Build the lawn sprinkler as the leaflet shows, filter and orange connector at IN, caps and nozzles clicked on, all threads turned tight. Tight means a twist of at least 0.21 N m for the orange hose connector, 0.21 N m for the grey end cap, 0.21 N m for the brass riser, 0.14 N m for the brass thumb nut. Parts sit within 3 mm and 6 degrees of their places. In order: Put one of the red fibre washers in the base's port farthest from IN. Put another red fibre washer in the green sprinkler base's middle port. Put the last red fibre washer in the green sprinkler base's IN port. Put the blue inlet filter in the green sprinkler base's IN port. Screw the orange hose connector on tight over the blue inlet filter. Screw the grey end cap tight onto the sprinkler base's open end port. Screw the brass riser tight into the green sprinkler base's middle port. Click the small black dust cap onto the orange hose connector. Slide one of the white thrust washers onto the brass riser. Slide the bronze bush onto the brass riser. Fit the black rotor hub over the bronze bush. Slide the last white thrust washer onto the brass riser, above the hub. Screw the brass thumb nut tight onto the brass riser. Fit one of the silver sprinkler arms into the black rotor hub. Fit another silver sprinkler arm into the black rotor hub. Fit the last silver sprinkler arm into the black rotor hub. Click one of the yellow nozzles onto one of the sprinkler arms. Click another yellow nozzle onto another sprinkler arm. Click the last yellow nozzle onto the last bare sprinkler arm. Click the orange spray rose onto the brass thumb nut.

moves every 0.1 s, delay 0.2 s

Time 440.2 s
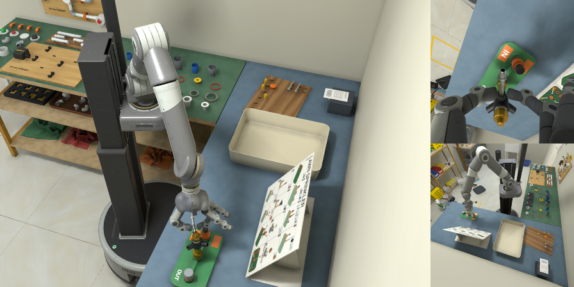C545 R484824466503598481598500518015t500480658i530623659m500518660r470619662e454681538

R503479512501502499500i500504496r500505496
R510470527502504498500
R517469541502505498500t500501500i500504496m500499500
R522477551503506498500
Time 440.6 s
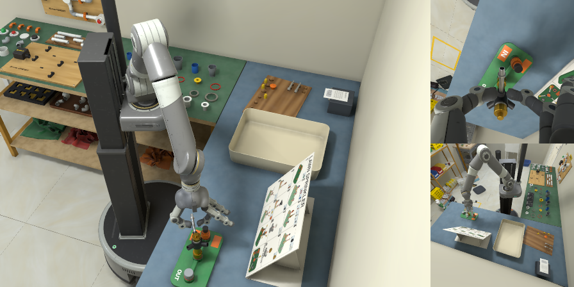C545 R484819468504598481599500517015t500479658i530622660m500518660r470624657e453679542

R525485554503506498500
R526489555503506498500
R526492556504506498500
R526494556504506497500
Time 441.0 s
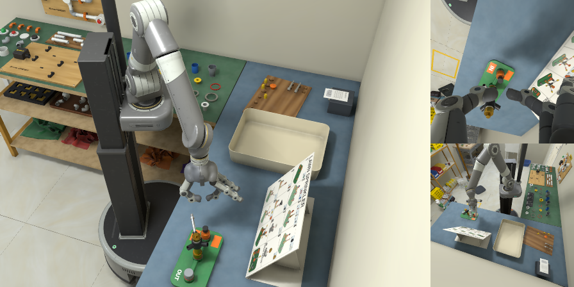C545 R494808489506599484600496508014t500480658i530622660m500518660r470625657e452670558

R527496555503506497500
R527497555503506498500
R527498556504506498500
R527499556504506498500
